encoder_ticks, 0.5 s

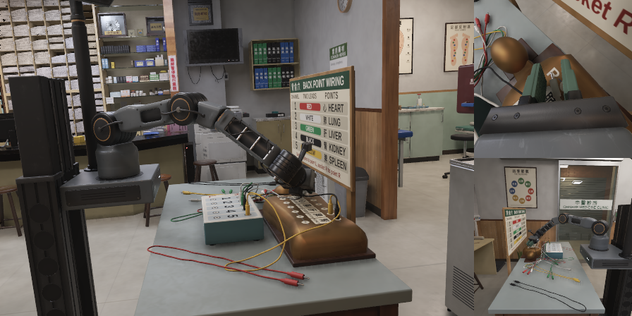R joints 34 74 52 65 72 60, 657 -204 102, 50 70 -51, 81 -58 -1, 26. Torso joints 546. Base. Camera 323 -1284 390, 11 98 -16, 99 -12 -6
2431,2886,2638,2788,2863,2728,26,546,0,0,2048

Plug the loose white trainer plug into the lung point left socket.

2451,2924,2513,2733,2974,2766,36,546,0,0,2048
